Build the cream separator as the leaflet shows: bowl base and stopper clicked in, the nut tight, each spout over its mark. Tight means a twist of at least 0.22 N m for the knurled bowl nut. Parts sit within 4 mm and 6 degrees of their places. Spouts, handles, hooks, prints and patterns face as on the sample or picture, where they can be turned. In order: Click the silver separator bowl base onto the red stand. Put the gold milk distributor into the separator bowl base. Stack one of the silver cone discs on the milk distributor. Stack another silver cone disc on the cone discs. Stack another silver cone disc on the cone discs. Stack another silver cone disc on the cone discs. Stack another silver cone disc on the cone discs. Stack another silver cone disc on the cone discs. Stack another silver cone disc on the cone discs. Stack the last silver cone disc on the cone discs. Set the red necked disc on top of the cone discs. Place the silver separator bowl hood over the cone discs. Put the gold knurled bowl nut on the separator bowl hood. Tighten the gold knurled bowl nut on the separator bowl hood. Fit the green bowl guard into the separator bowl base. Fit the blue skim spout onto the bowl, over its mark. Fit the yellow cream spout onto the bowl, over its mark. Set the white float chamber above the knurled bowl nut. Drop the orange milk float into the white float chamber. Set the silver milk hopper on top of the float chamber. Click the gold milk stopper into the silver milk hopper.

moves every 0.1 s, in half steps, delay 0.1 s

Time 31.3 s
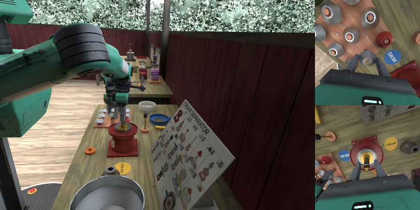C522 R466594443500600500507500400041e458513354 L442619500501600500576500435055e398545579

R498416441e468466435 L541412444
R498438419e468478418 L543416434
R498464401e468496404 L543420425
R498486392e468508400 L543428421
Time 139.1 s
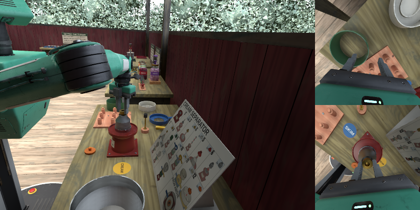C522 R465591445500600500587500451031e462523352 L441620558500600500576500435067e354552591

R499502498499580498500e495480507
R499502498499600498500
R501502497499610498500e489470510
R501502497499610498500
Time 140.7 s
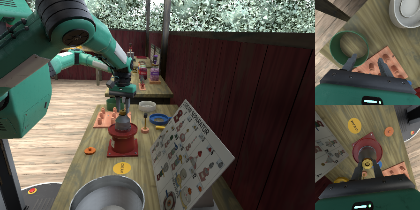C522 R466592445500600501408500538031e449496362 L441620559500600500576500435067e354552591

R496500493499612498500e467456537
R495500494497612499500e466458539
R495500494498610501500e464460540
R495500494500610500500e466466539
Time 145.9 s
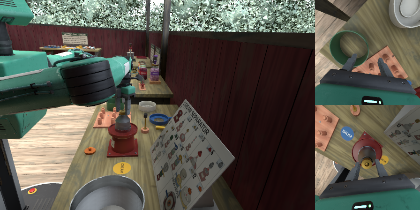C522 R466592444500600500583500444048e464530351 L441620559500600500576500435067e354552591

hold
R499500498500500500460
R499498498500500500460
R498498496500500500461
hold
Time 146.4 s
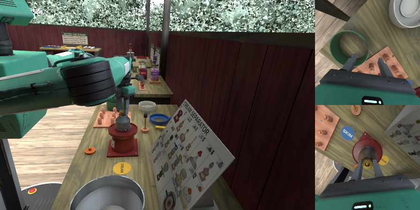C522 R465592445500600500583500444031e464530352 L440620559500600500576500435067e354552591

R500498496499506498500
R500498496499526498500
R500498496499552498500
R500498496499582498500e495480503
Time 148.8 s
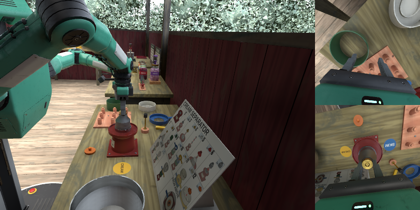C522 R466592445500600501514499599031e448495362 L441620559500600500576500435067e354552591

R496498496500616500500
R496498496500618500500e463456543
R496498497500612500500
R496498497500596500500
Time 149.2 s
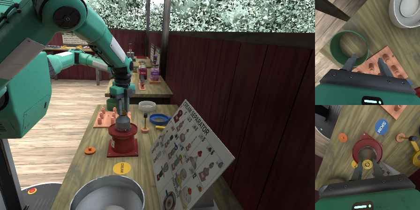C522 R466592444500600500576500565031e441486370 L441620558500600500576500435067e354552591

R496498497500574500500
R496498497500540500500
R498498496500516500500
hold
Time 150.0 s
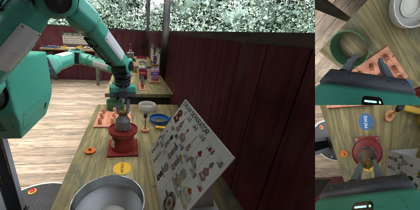C522 R466592444500600500597500526048e437483374 L441620559500600500576500435067e354552591

hold
R498498496500494500500
R498498496500476500500
R499498498500452500500
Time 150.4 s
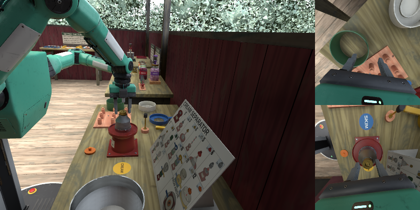C522 R466592444500600500593500537048e438484373 L441620559500600500576500435067e354552591

R499498498500424500500
R499500498500404500500
R498500496500394500500
R498498496500392500500
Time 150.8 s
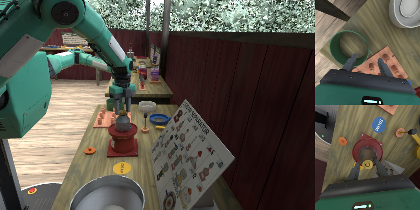C522 R466592444500600500549500587048e444491366 L441620558500600500576500435067e354552591

R498498496500394500500
R499500498500392500500
R499500498500392500500e526540480
R499498498500394500500
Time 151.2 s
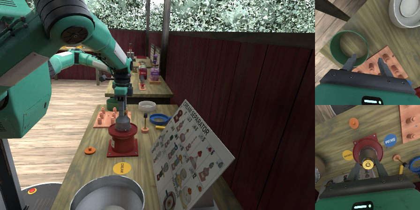C522 R466592444500600500473500596048e451499360 L441620558500600500576500435067e354552591

R497498499500394500500
R498498496498392501500
R498500496498392501500e521538488
R499500498501394502500
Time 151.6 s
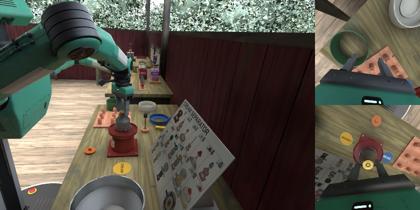C522 R466592444500600500414500550048e455507357 L441620558500600500576500435067e354552591

R497498499501392502500
R499498498500392500500e516532492
R499498498500392500500
R497498499500394500500
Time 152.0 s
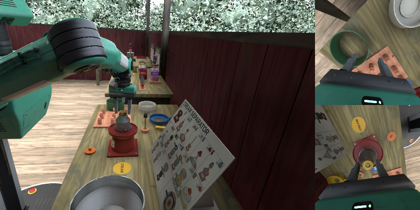C522 R466592445500600500403500476048e458514354 L441620559500600500576500435067e354552591

R498500496500394500500e513532496
R499500498500392500500
R499498498498392501500
R497498499499392503500e511528499
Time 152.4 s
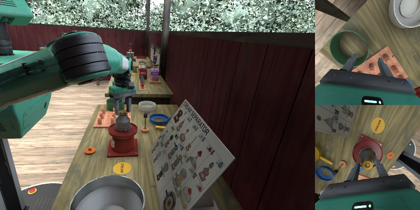C522 R466592444500600500440500420048e461520353 L441620558500600500576500435067e354552591

R497498499501392502500
R496500497500392500500
R498498496500392500500e508526498
R499498498500392500500
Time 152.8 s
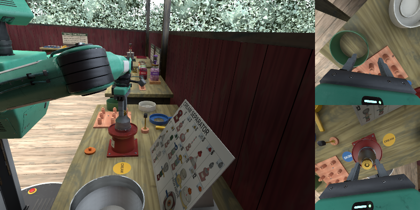C522 R466592444500600500522500402048e463526352 L441620558500600500576500435067e354552591

R499498498500392500500
R499500498500396500500e506522499
R498498496498410501500
R497498499500434500500
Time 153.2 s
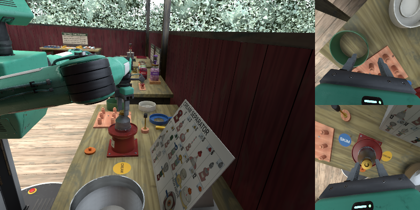C522 R466592444500600500575500434048e464530352 L441620558500600500576500435067e354552591

R497498499500462500500
hold
hold
hold
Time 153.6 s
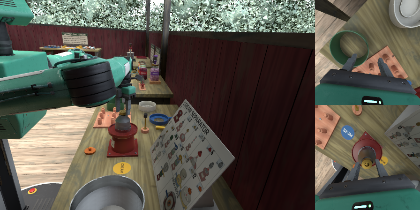C522 R466592445500600500585500447048e464531352 L441620559500600500576500435067e354552591

R499500498500500500460
R499500498500500500460
R498498496500500500460
R500498496500500500468
hold
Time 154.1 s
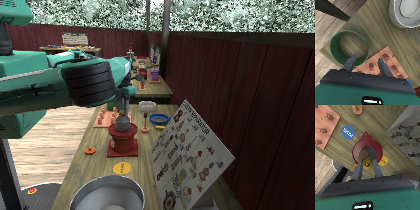C522 R466592445500600500585500448031e464531352 L440620559500600500576500435067e354552591

hold
R500498496499514498500
R500498496499536498500
R500498496499564498500e496484502
R500498496499588498500
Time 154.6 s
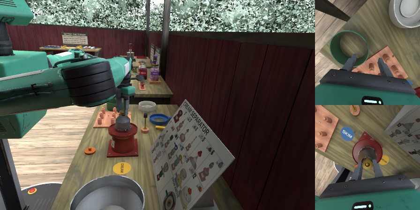C522 R466592445500600500576500435031e464530352 L441620559500600500576500435067e354552591

R500498496499604498500
R500498496499610498500e493476504
R500498496499608498500
R500498496499610498500
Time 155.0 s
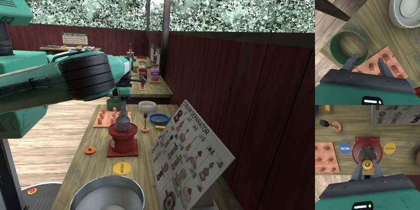C522 R465592445499600500513500401031e463525352 L441620559500600500576500435067e354552591

R502498495499610498500e492472506 L499496498
R502498495499610498500
R502498495499610498500
R502498495499610498500e489468510
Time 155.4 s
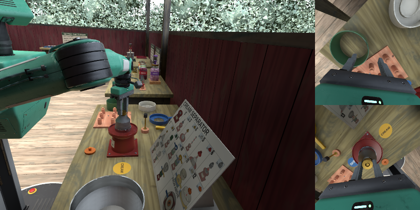C522 R466592445499600501441500420031e461520353 L440619559500600500576500435067e354552591

R499498494499610498500
R499498494499610498500
R499498494497610499500
R499498494497610499500e486464516
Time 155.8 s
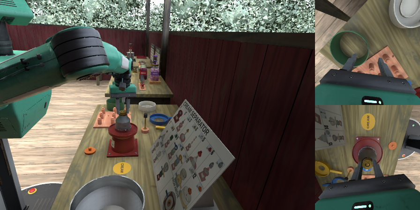C522 R466593445499600501401500485031e459514354 L441620559500600500576500435067e354552591

R499498494497608499500
R499498494497610499500
R499498494497610499500
R499498494497610499500e479460521
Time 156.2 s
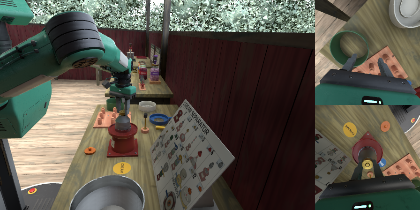C522 R466593445500600501419499558031e455507356 L441620559500600500576500435067e354552591

R497498495497610499500
R497498495497610499500
R497498495498608501500e476460528
R497498495498610501500
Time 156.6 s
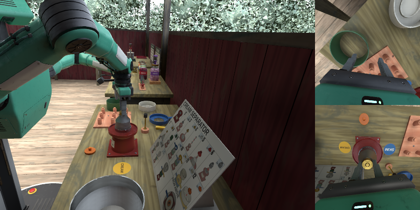C522 R466593445500600501482499598031e450499361 L441620559500600500576500435067e354552591

R497498495498610501500
R498498496500610500500
R498498496500610500500
R496498497500608500500
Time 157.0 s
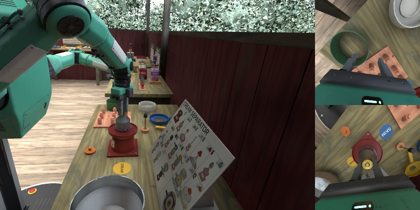C522 R466593445500600500556499583031e444491366 L441619559500600500576500435067e354552591

R496498497500598500500
R498498496500580500500
R498498496500554500500
hold
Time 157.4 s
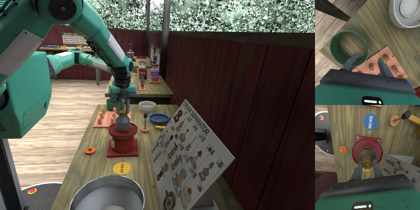C522 R466593445500600500595500532031e439485372 L441620559500600500576500435067e354552591

R498498496500506500500
hold
hold
R499498498500500500517
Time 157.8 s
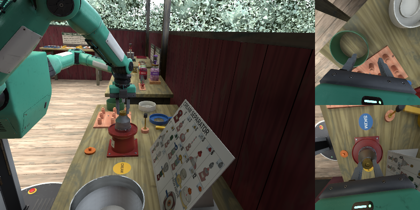C522 R466593445500600500597500526031e438484372 L441620559500600500576500435067e354552591

hold
hold
hold
R496498497500486500500
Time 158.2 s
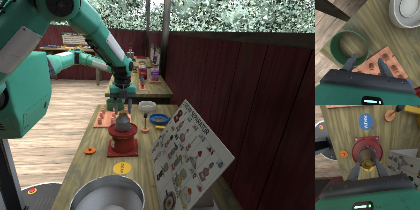C522 R466593445500600500597500526048e439485372 L441619559500600500576500435067e354552591

R496498497500464500500
R498498496500436500500
R499498498500412500500
R499498498500398500500
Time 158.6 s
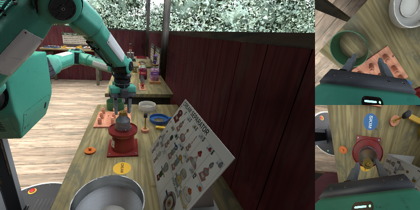C522 R466593444500600500583500556048e443489368 L441619559500600500576500435067e354552591

R499500498500392500500e533540472
R499500498500392500500
R497498499500392500500
R498498496500392500500
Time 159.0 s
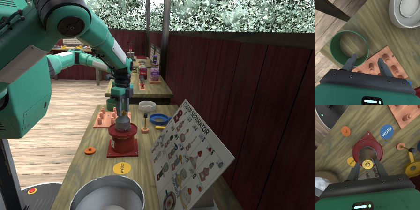C522 R466593445500600500521500598048e449497362 L441620559500600500576500435067e354552591

R498498496500392500500
R499500498498392501500e524540486
R499498498498392501500
R497498499501392502500
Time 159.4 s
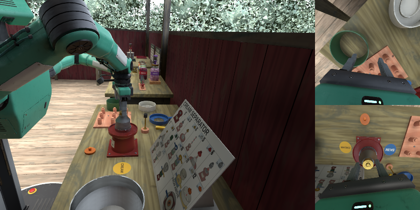C522 R466593445500600499438501579048e454505358 L441620559500600500576500435067e354552591

R496500497501392502500e518536487
R498500496500392500500
R497498499500392500500
R497498499500392500500
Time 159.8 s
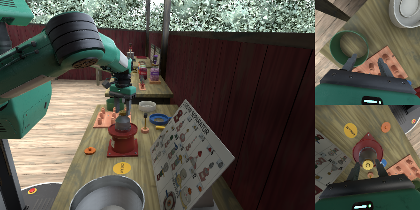C522 R466593444500600500403500523048e458513355 L441619559500600500576500435067e354552591

R499500498500392500500e515532495
R500500496500392500500
R499498498500392500500
R499498498498392501500e510528497
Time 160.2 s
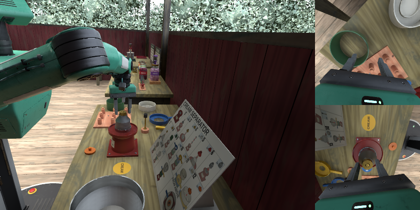C522 R466593444500600500415501447048e461519353 L441619559500600500576500435067e354552591

R497498499498392501500
R497498499500392500500
R498500496501392502500e509526496
R498500496498392501500
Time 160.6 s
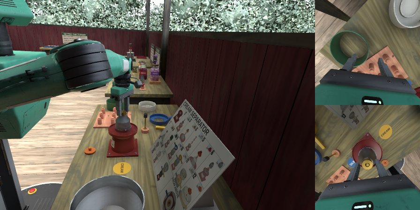C522 R466593445500600500476500403048e462524352 L441620559500600500576500435067e354552591

R499498498498392501500
R497498499500392500500
R499500498501392502500e506522499
R498500496500402500500
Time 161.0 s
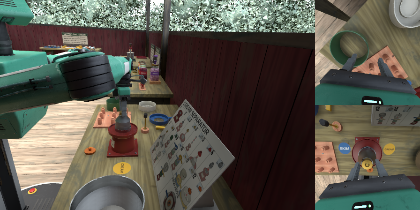C522 R466593445500600500551500414048e464529352 L441620559500600500576500435067e354552591

R497498499500420500500
R497498499500448500500
R499498498500476500500
hold
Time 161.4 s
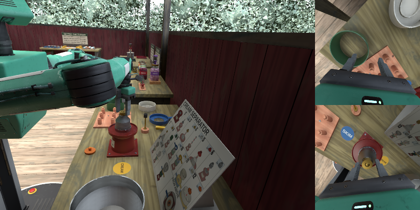C522 R466593445500600500586500449048e464532352 L441620559500600500576500435067e354552591

hold
R498498496500500500460
R498498496500500500460
R499498498500500500464
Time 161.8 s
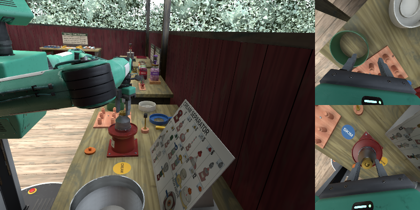C522 R465593445500600500587500450031e464532351 L441620559500600500576500435067e354552591

R501498497
R501498497499506498500
R501498497499526498500
R501498497500550500500
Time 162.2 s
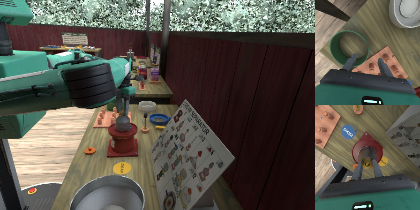C522 R465593445500600500583500444031e464532352 L441619559500600500576500435067e354552591

R501498497499580498500e496482504
R501498497499602498500
R501498497499612498500e494474505
R501500497499612498500
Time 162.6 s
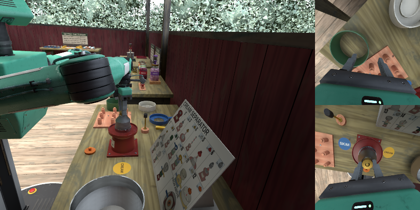C522 R465593445499600500523500403031e463528352 L441619559500600500576500435067e354552591

R503500496499614498500
R502500495499616498500e492472506
R502500495499616498500
R502500495499614498500
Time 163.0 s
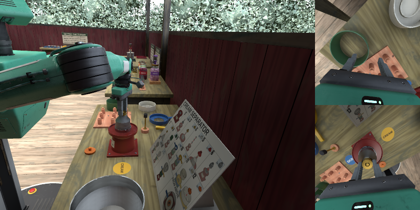C522 R465593445499600501454500411031e462523353 L440620559500600500576500435067e354552591

R502500495499614498500e489470510
R502500495499614498500
R501500493499616498500
R501500493499620498500e487466513
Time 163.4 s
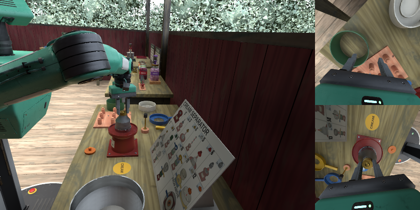C522 R466593445500600501403500477031e460517354 L441620559500600500576500435067e354552591

R500500496499624498500
R498500496497624499500
R498500496500608500500
R500500496501586497500e487472511
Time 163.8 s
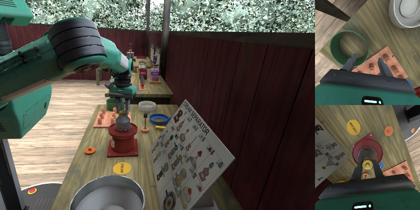C522 R466593445500600500411499545032e457511356 L441620559500600500576500435067e354552591

R500500496501552497500
R501500497499528498500
hold
hold
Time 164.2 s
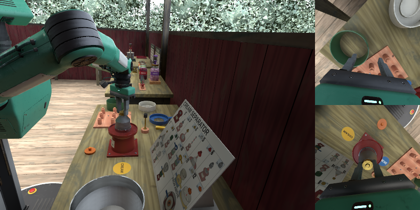C522 R465593444500600500417500556031e456509356 L441619559500600500576500435067e354552591

R501500497500514500517 L502506499500500500497
L503514501
L503528501500500500497
L501538502
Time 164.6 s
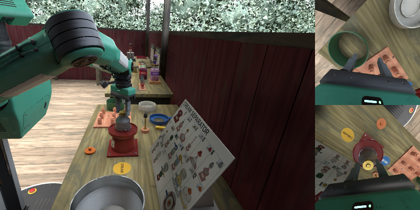C522 R466593444499600500420500560048e456509356 L441623559500600500576500435061e355552591

L500538500500500500497
L499528498
L498516496500500500497
L498510496
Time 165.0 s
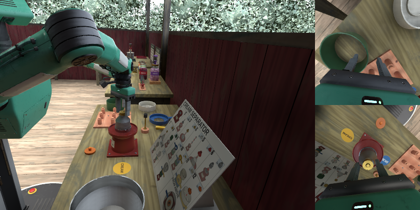C522 R466593444500600500420500561048e456508356 L441630559500600500576500435055e357553591

L499504498502500499497
hold
L497498499500500500497
hold
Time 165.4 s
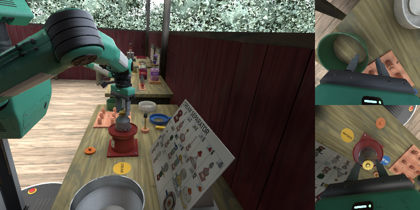C522 R466593444500600500420500561048e456508356 L441630559500600500576500435049e357553591

L499496498500500500497
hold
L499498498500500500497
L497498499500500500460
